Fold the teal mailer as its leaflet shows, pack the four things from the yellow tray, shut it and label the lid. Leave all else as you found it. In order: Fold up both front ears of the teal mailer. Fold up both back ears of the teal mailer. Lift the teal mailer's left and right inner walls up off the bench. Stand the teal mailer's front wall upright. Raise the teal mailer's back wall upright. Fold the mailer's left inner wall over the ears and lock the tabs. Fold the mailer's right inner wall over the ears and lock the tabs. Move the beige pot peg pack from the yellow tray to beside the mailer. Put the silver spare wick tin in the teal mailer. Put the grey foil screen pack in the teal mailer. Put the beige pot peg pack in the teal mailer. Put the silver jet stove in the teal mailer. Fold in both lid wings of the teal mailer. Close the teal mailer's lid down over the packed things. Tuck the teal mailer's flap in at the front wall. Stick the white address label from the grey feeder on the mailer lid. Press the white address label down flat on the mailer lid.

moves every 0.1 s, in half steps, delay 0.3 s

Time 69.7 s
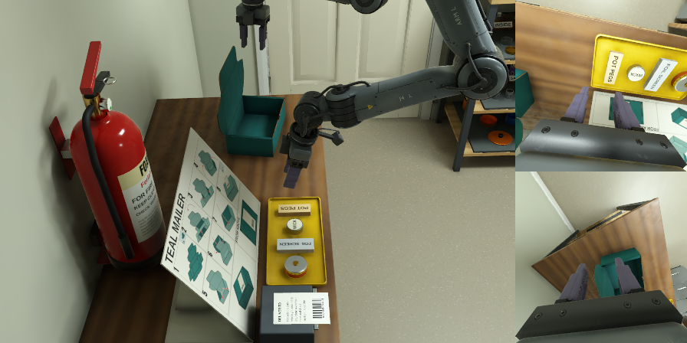C541 R478703647496600492596502473050e562655623 L502728512474597501496500400045e600644497

R500500500
hold
hold
hold
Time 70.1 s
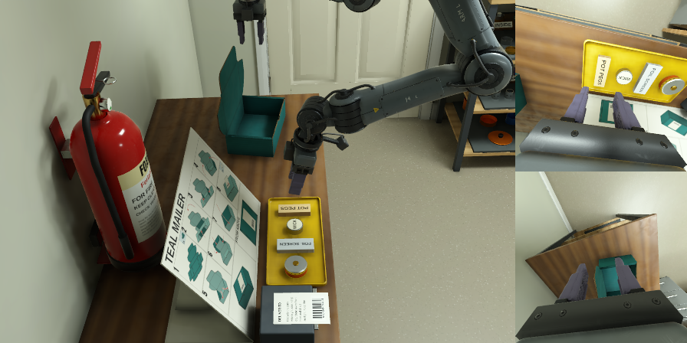C541 R477701649499600494598500482050e558654624 L504728508476597501497500400045e601644499

L498534499
L500570500499498502500
L499582502
L501578503500500500497
L499564502500500500496
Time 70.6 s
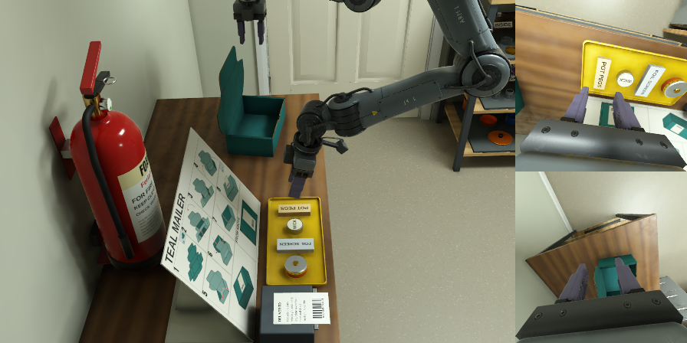C541 R477701649499600494598500482050e559654624 L503733508476597501497500400045e600645498

L501548503
L502526501
L500508500500500500497
hold
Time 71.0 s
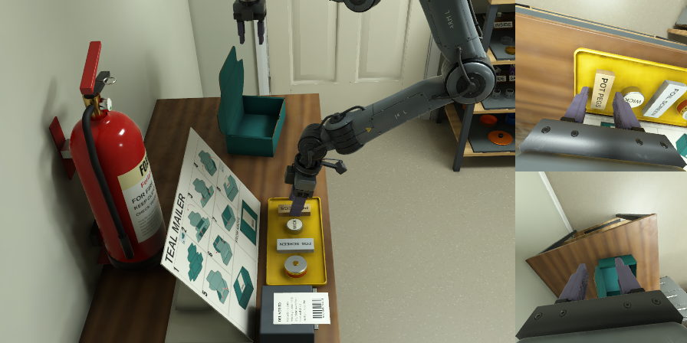C541 R477701649499600494598500482050e559654624 L503749508476597500498500400041e594648497

L500500500500500500497
hold
L500500500500500500497
hold
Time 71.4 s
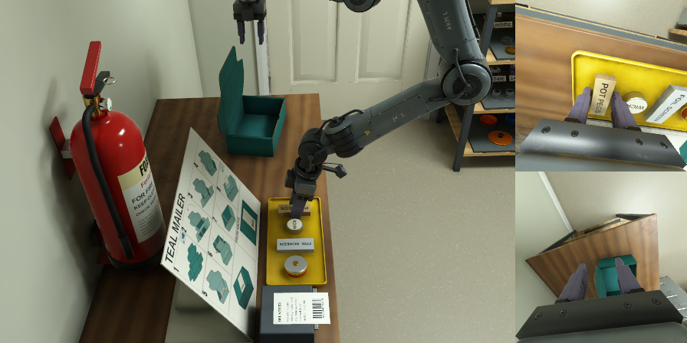C541 R477701649499600494598500482050e559654624 L503751508476597500498500400035e592648498

L500500500500500500497
hold
L500500500500500500497
hold
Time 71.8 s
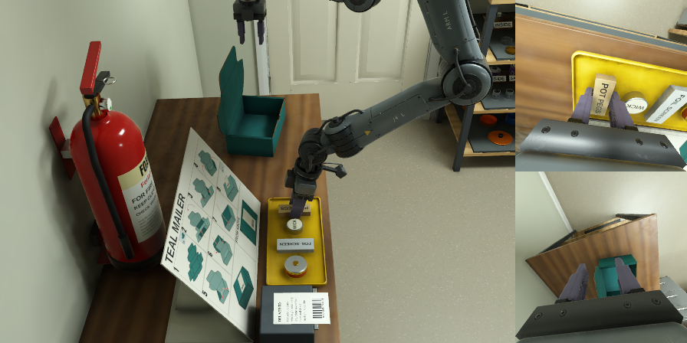C541 R477701649499600494598500482050e559654624 L503751508476597500498500400030e592648498

Le493496468
Le481490436
Le474488425
Le469486427
Le465486432
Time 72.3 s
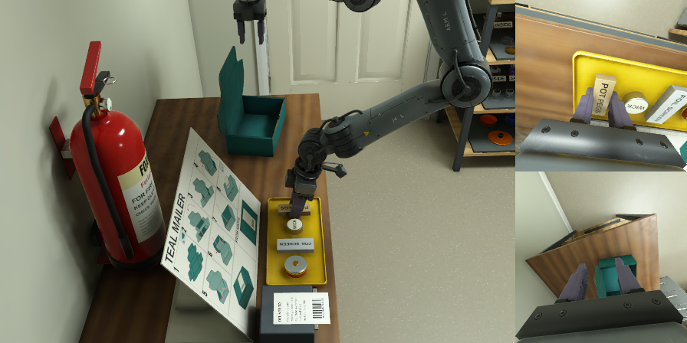C541 R477701649499600494598500482050e559654624 L503751508475597500498500400029e592648495

Le460484434
Le456482439
Le452482444
Le449482447
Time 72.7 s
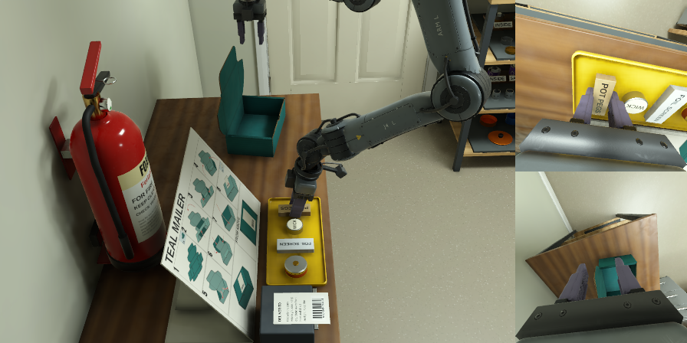C541 R477701649499600494598500482050e559654624 L503751508475597500498499400029e585645479

Le447480451
Le445480459
Le443480463
Le444480467
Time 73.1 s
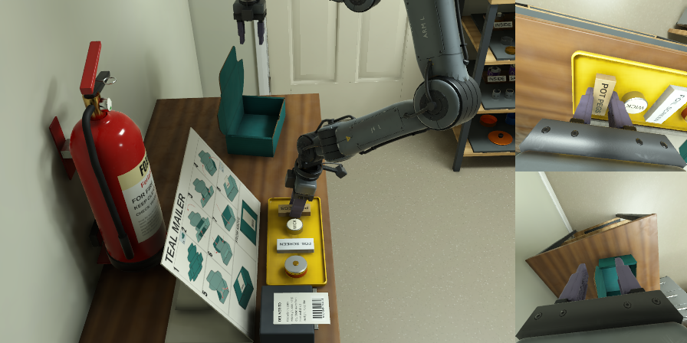C541 R477701649499600494598500482050e559654624 L503751508475597500498499400029e574641467

Le444480473
Le444480478
Le445480480
Le446482485
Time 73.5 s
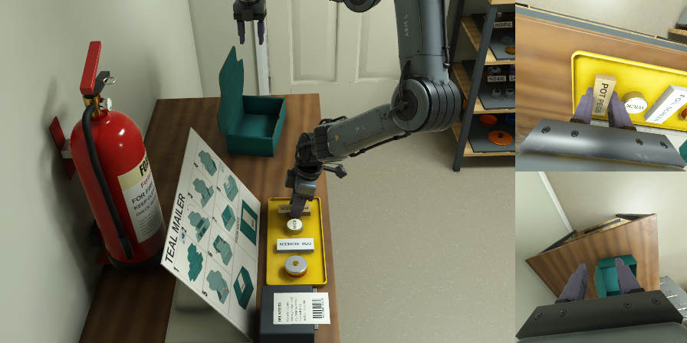C541 R477701649499600494598500482050e559654624 L504751508475597500498500400029e562637458

Le446482489
Le450482492
L500486500e455478488
L499440502e471458468
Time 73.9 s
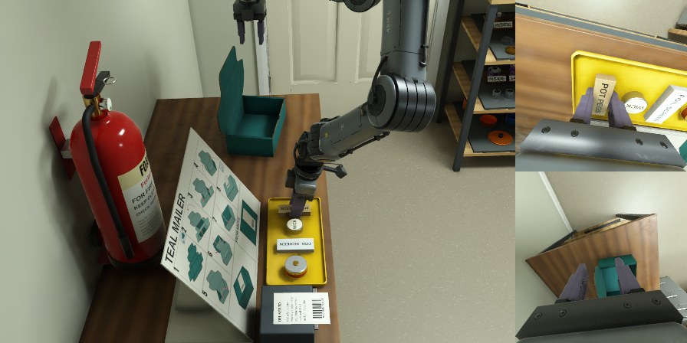C541 R477701649499600494598500482050e559654624 L503751508475597500498499400029e550633454

L491400512e485448460
L468410542500504500500
L442444577500508500500
L427472601500510500500
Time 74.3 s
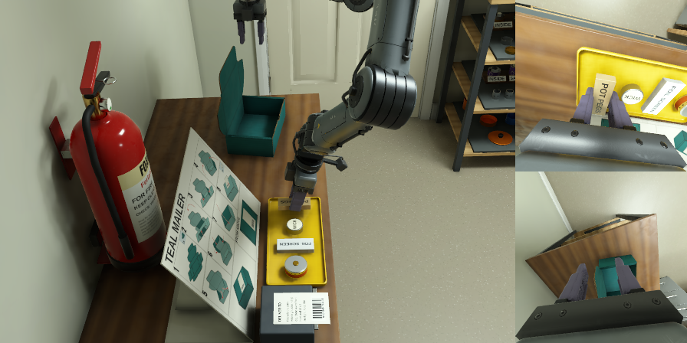C541 R477701649499600494598500482050e559654624 L504742509476597500498500400029e541627450

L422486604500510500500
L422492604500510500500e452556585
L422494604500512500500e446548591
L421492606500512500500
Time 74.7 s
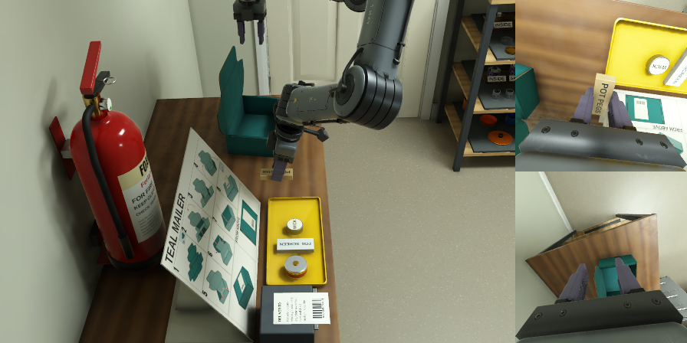C541 R477701649499600494598500482050e559654624 L491731525475597501492500400029e536629454

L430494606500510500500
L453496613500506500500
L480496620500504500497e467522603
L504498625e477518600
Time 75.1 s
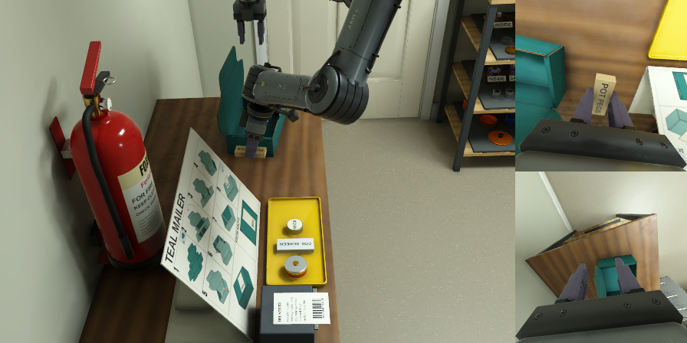C541 R477701649499600494598500482050e559654624 L474730548476597504484500401029e525640473

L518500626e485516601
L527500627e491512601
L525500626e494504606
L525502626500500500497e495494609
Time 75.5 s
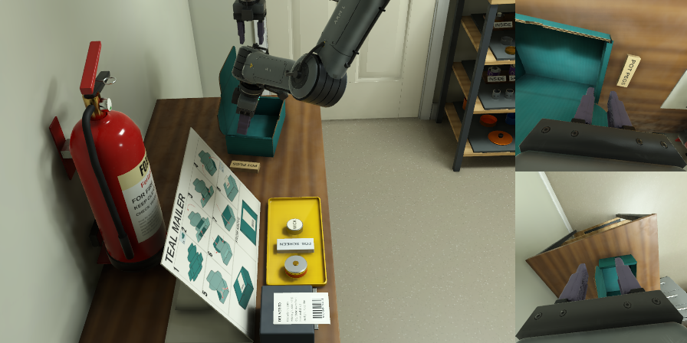C541 R477701649499600494598500482050e559654624 L470729575476597504481500402027e517645496

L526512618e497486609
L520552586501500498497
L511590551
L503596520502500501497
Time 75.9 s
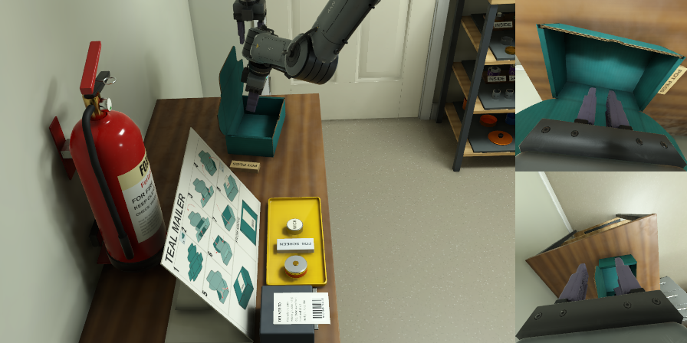C541 R477701649499600494598500482050e559654624 L476730603476597504481499402022e516646520

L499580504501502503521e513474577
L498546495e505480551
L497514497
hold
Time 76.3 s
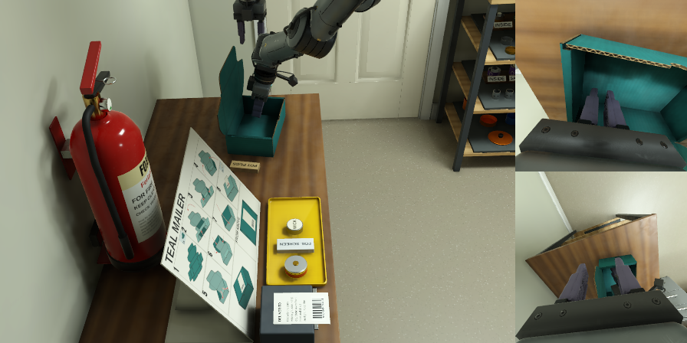C541 R477701649499600494598500482050e559654624 L478747613476597504481500402016e518642542

hold
hold
hold
hold
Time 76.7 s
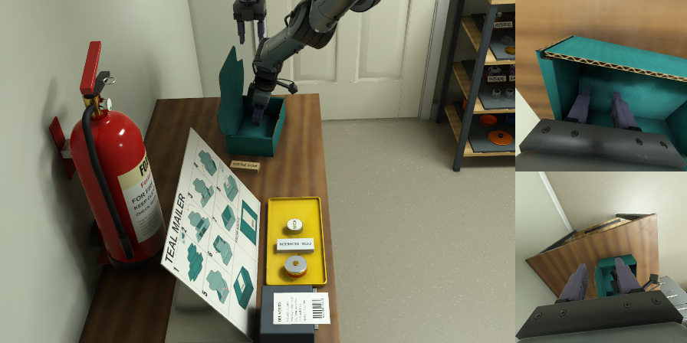C541 R477701649499600494598500482050e559654624 L478751613476597504480500402040e518639548

L500462500
L502424501e464512428
L495412490
L490420458
L484436420
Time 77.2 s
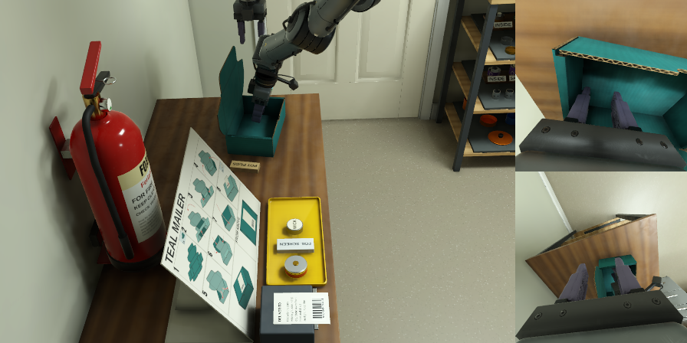C541 R477701649499600494598500482050e559654624 L478745613476597505480500402040e517640544

L476464385
L474488372e494502381
L472500365e495492383
L472500366e500486387
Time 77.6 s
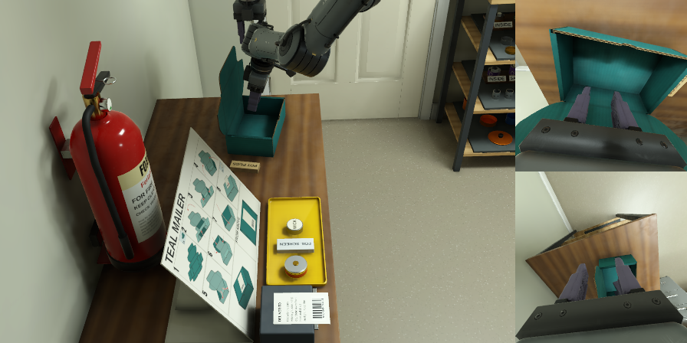C541 R477701649499600493598500482050e559654624 L476730601476597505480500402040e512643524

L478500367500498500500e506480389
L486500367500498500518e513476392
L513502371500496500500e527474391
L539500376500494500500e538468390
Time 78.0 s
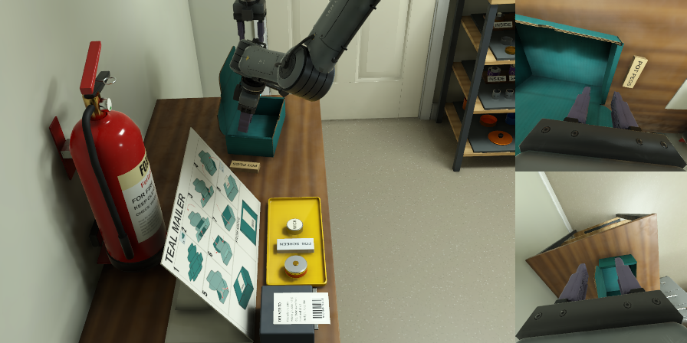C541 R477701649499600493598500482050e559654624 L470729572476597505481500402040e511642499

L558500381500492500500e545462393
L564500383500490500500e547454398
L566500381500490500500
L566500383500492500500
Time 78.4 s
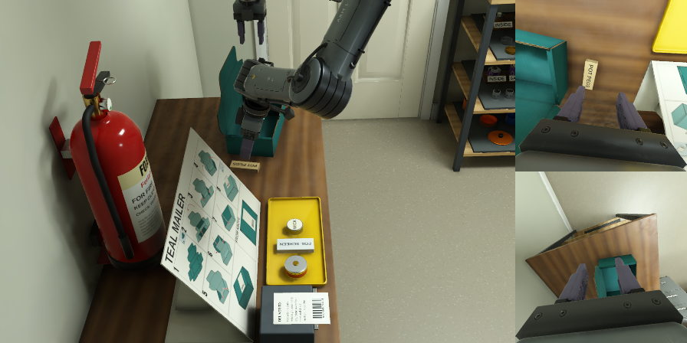C541 R477701649499600493598500482050e559654624 L474729544475597504484500401058e517636474

L566500383500492500500
L563500385500490500500
L560498392500492500500
L552498408500492500500
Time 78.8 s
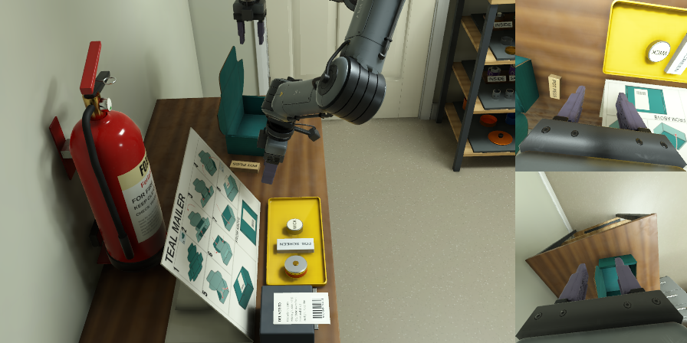C541 R477701649499600493598500482050e559654624 L489729518475597502491500400058e528624453

L534500436
L519500466500498500500
L507500488
hold
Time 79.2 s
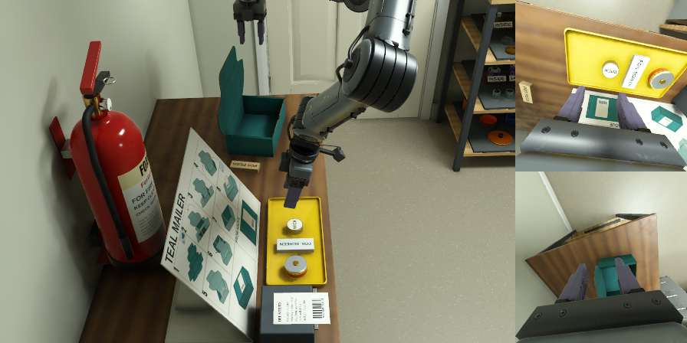C541 R477701649499600493598500482050e559654624 L501728496475597500498500400058e537610440

hold
hold
L500534500
L500568500
L504582501e495554532
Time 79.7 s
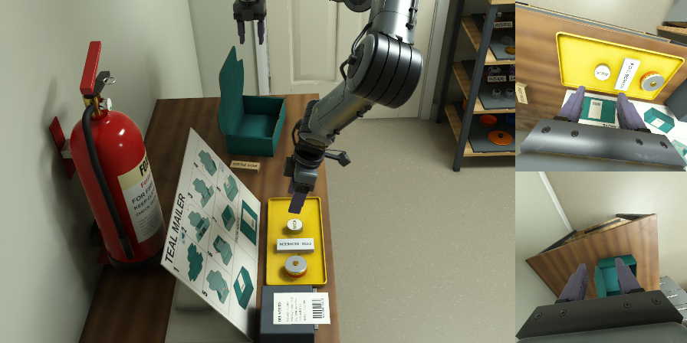C541 R477701649499600494598500482050e559654624 L503728493475597500498500400058e538607438

L503578499500500500497
L499564497500500500496
L502546501
L502524501
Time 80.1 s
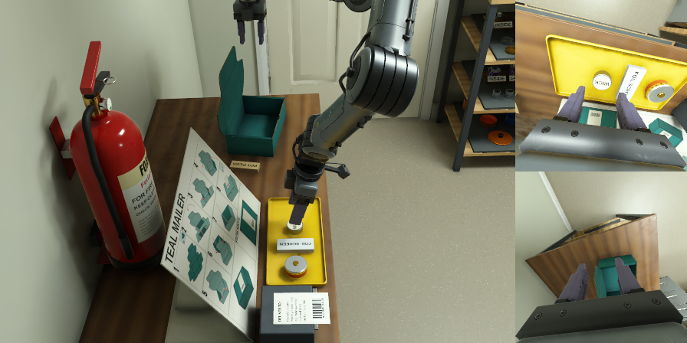C541 R477701649499600494598500482050e559654624 L503740493475597500498500400058e538615442

L500508500500500500497
hold
L501498498500500500497
hold
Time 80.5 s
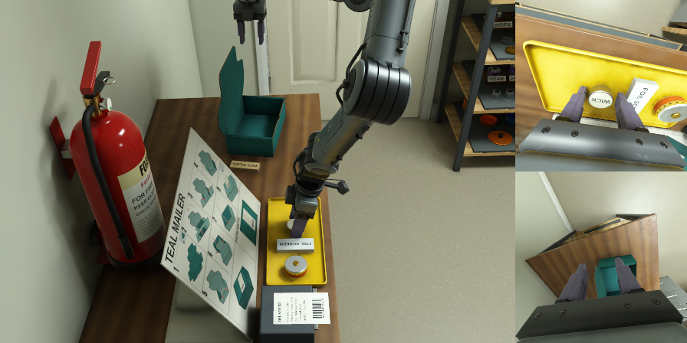C541 R477701649499600494598500482050e559654624 L503751493475597501498500400054e538622447

L500500500500500500497
hold
L500500500500500500497
hold
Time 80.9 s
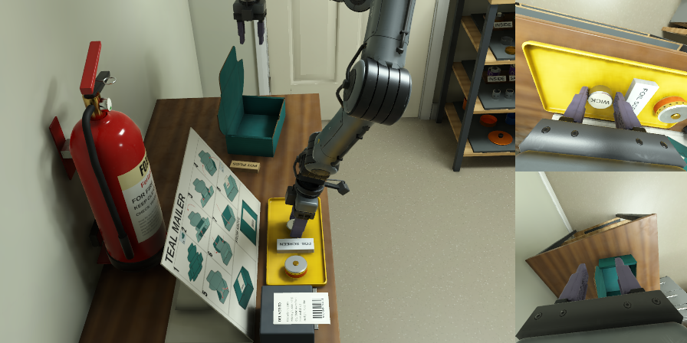C541 R477701649499600494598500482050e559654624 L503751493475597501498500400048e538622447

L500500500500500500497
L501492504
L502454530
L498418559
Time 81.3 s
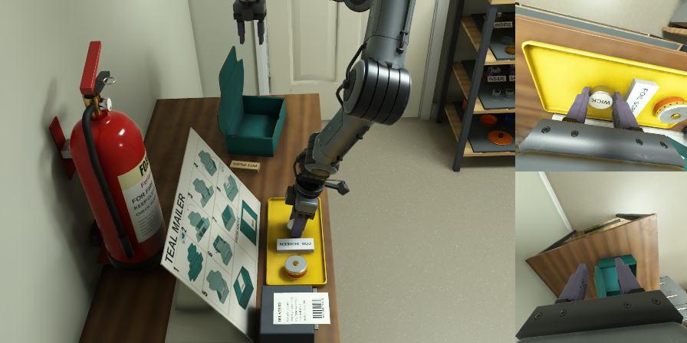C541 R477701649499600494598500482050e559654624 L503751493475597501498500400042e538622447

L478426585500504500500
L456452603500508500500
L443472616500510500500e460548552
L440482614500510500500e453554564
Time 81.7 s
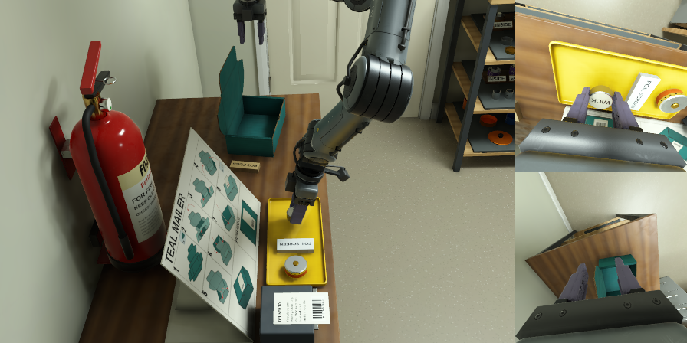C541 R477701649499600494598500482050e559654624 L503741499475597501498500400041e538619445

L436484613500512500500
L438482614500512500500
L438482614500510500500
L442484613500510500500
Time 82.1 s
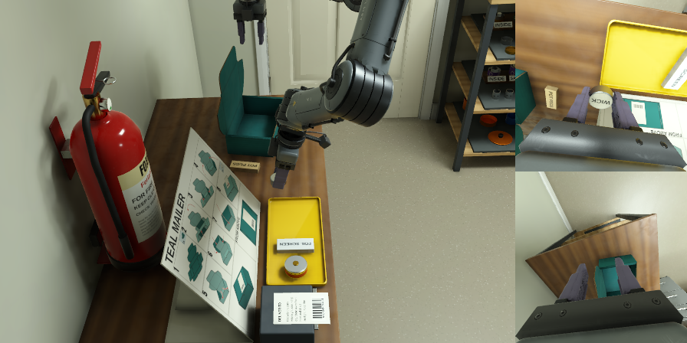C541 R477701649499600494598500482050e559654624 L492734523475597502491500400041e530627454

L457488619500508500500e460536600
L480492625e466532605
L503498627500502500500e481530606
L519510619e491526601
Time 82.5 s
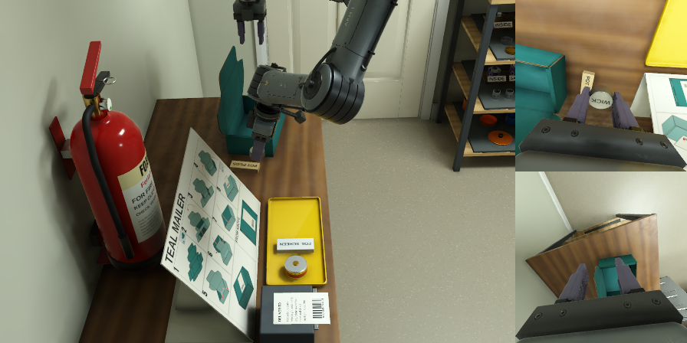C541 R477701649499600494598500482050e559654624 L479730548475597504483500402041e521638473

L519548590e490514586
L514586556500500500500e491506573
L505596521e496504558
L501584504500500500510e501504543
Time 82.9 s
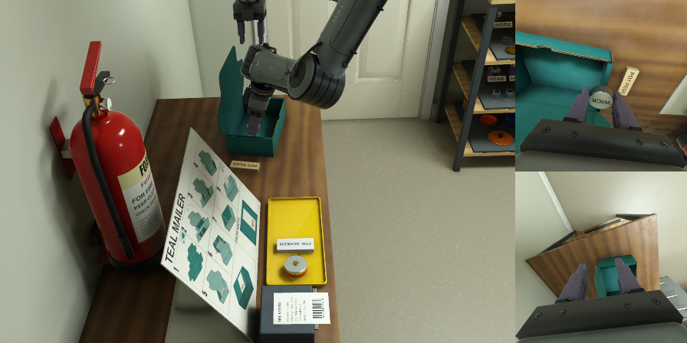C541 R477701649499600494598500482050e559654624 L478730575476597505480500402041e516645496

L499550496
hold
L499502497
hold
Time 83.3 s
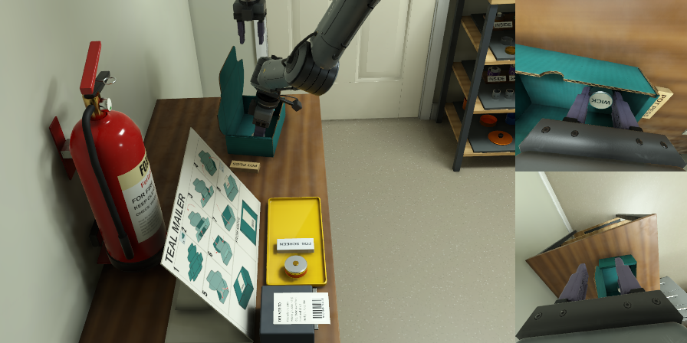C541 R477701649499600494598500482050e559654624 L479749583476597504480499402041e515646511

hold
hold
hold
L502444501
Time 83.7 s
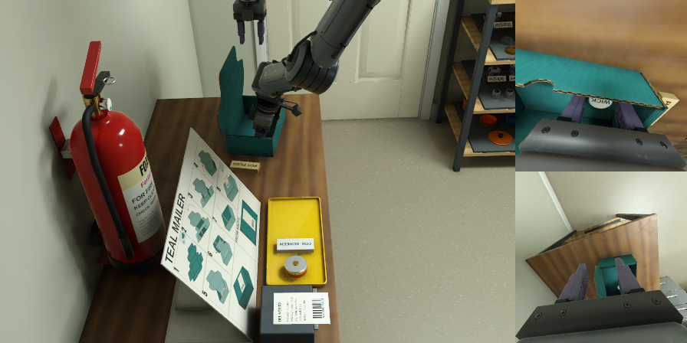C541 R477701649499600494598500482050e559654624 L479751583476597504480499402051e515646511

L500394494
L489394460e501492426
L483424424e505486417
L477460392e509480405
L481488376e511472398
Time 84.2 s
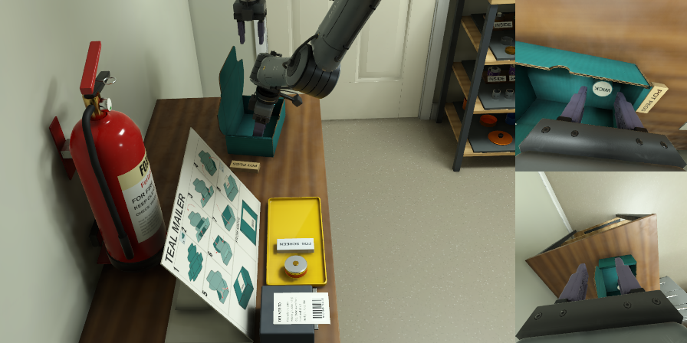C541 R477701649499600494598500482050e559654624 L480739582476597505480500402051e516646505

L500498370500498500500e519466394
L519498371500494500500e529460391
L537500375500492500500e535456396
L544500378500492500500e540448402
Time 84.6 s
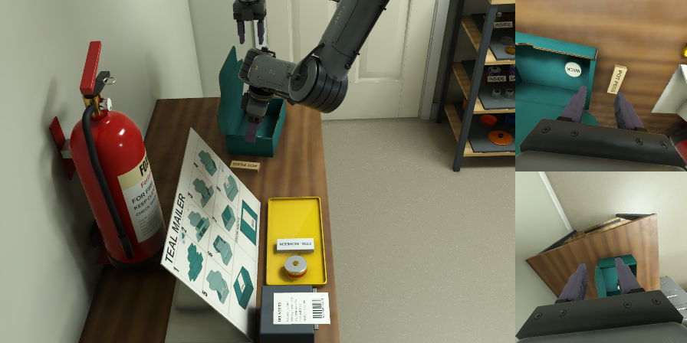C541 R477701649499600493598500482050e559654624 L476729561476597504480500402051e517642485

L546500378500492500500e540440406
L544500378500492500500
L546500378500492500500
L546498378500492500500
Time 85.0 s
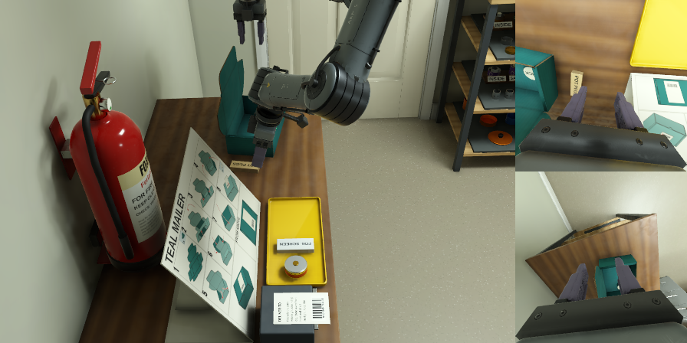C541 R477701649499600493598500482050e559654624 L482729534476597503485500401051e525632462

L547500377500492500500
L546500378500492500500
L542498390500494500500
L535498404500494500500
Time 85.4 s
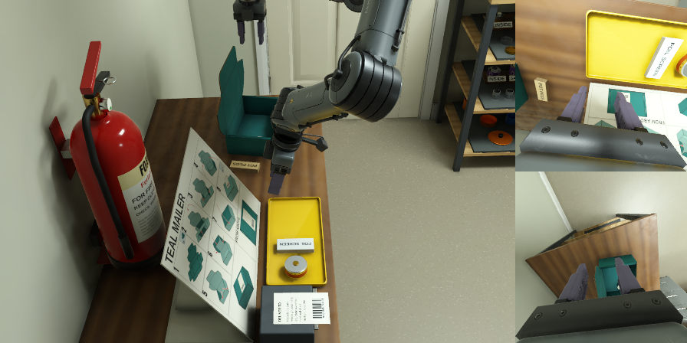C541 R477701649499600493598500482050e558654624 L493728507476597502492500400051e534616444

L524500434
L513500464500498500500
L505500487
hold
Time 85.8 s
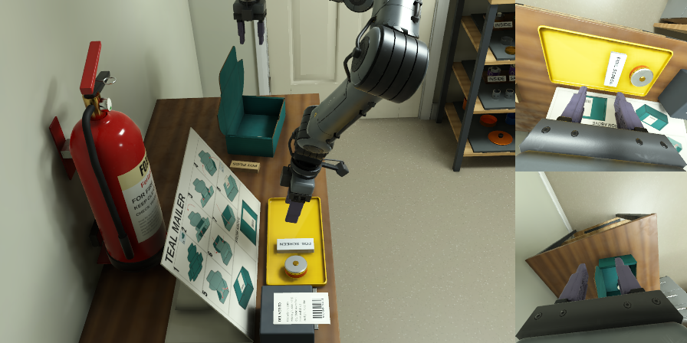C541 R477701649499600493598500482050e559654624 L502728482476597501497500400051e540602435

hold
hold
L500536500
L501570498
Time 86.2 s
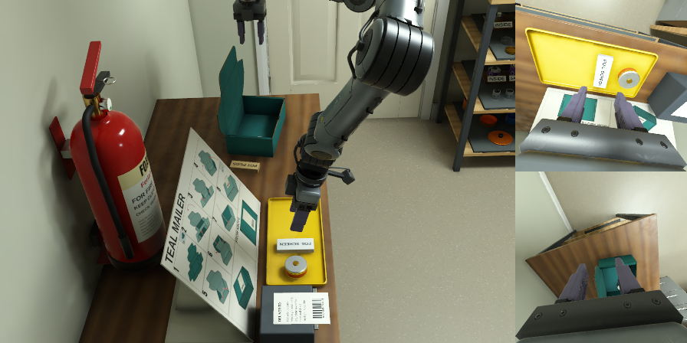C541 R477701649499600494598500482050e559654624 L503728478476597501498500400051e540599434

L501582503e498564529
L500576500500500500497e495560530
L496562499499498502496
L501546498
